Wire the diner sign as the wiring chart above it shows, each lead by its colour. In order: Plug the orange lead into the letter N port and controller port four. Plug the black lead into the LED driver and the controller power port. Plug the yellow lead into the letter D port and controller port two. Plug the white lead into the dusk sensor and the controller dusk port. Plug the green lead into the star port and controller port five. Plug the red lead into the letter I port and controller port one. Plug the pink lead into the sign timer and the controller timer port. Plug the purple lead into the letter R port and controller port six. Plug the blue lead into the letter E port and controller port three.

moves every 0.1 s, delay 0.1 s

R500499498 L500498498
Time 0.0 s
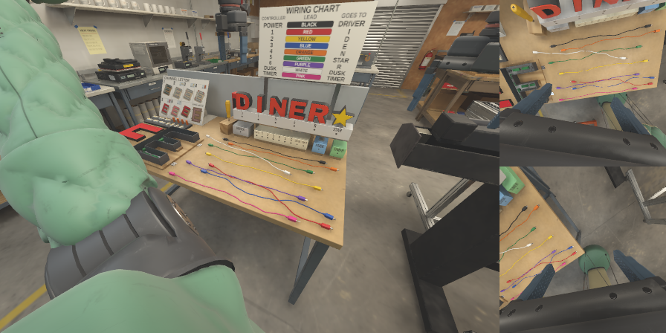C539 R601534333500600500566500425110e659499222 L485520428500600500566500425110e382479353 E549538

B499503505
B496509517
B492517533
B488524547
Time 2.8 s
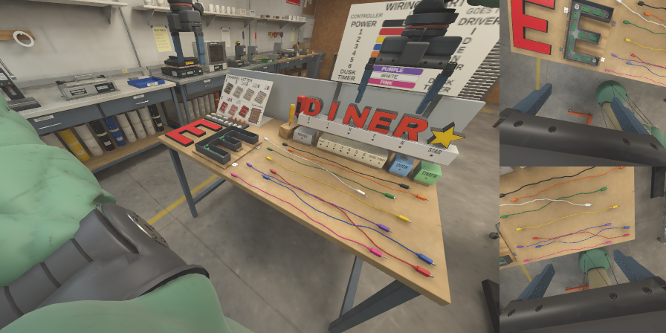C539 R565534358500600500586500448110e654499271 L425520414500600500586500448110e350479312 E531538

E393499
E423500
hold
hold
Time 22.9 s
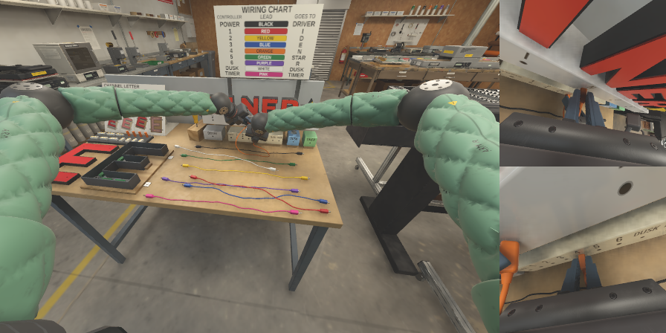C539 R506617456490575566596524486012e607533346 L499592457553563557581442488012e368535352 E508538

hold
hold
R502493494 L499495496
R503486488 L497492494
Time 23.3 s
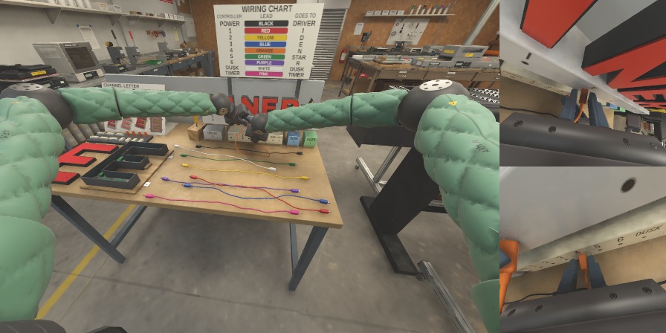C539 R506617455490574566596524487021e608532345 L498592456553563558581442488021e368536351 E508538

R504476479 L493488490
R505465469 L489484485
R511459462500504499500 L481484478499496503500
R518458457499510497500e513470486 L471487471499490507500
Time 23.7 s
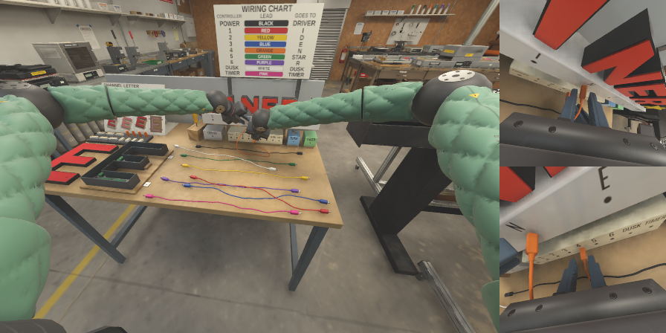C539 R508606445491574567596524486021e615523340 L494587452552563558581443489021e362533346 E508538

R526465459498516496500e508471488 L463493468499484510500
R531476466498520496500e502479492 L458500468499479512500
R534488476497523495500 L457506475498476513500
R535497485496524495500 L458510484496475512500e504492501
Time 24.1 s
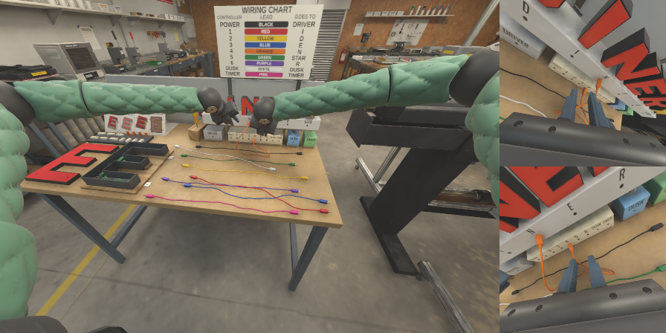C539 R519593431511575565591519463021e619512336 L478586440526569567589455511021e354529340 E508538

R535500491496525496500 L460511493494474511500e510489506
R536503493497525497500 L462511498494474511500
R536504495497525497500 L463510502494474510500
R536505497497526497500 L462511504493474509500
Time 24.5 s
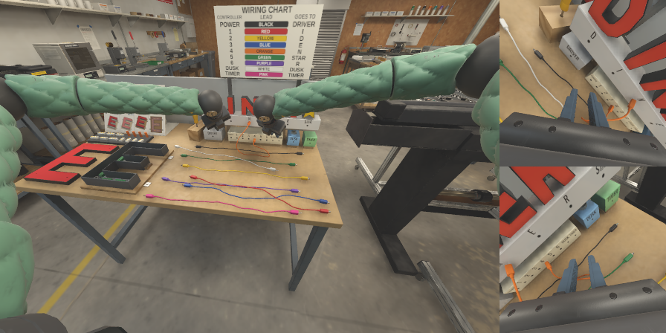C539 R534594427536577553573512433021e617510336 L461591437490576565584471546021e358525342 E508538

R536506498496526497500 L462511507493473508500
R535508500496525497500 L464512509493473508500
R535510501497525498500 L464514511493473508500e527503520
R534512502497525498500 L466516511494474508500e529505521
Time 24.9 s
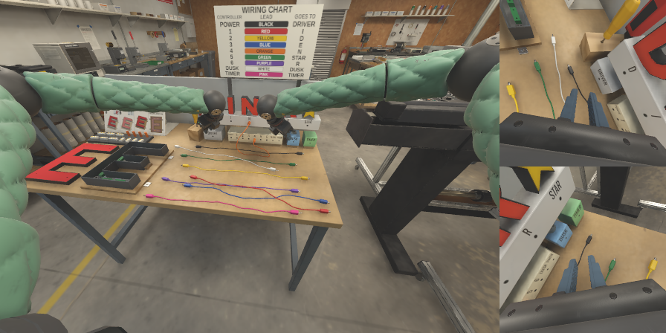C539 R549598427555577531543506410021e615514338 L444596441460579547562485577021e365525347 E508538

R534517505497525498503 L467520513494474507500
R531524510497523498500 L470526515494476506500
R525528513498518499500 L477530516495481504500
R517529514499512499500 L486529515497487503500
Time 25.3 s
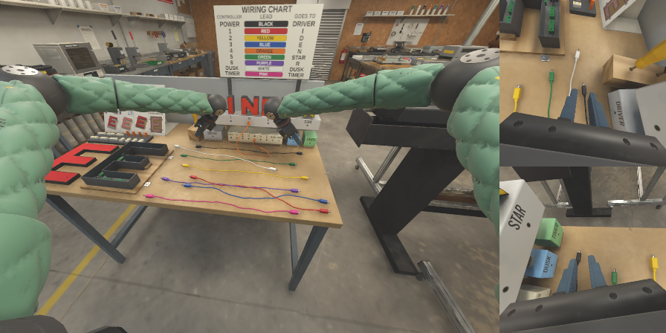C539 R562607430564577507510501400024e612523342 L430607448440577521531498595021e373530354 E508538

R511524512500508499500 L493524511499491502500
R507515508500504500500 L497515506500495500500
R505507503500502500500 L499507503500498500500
R502501500501501500500
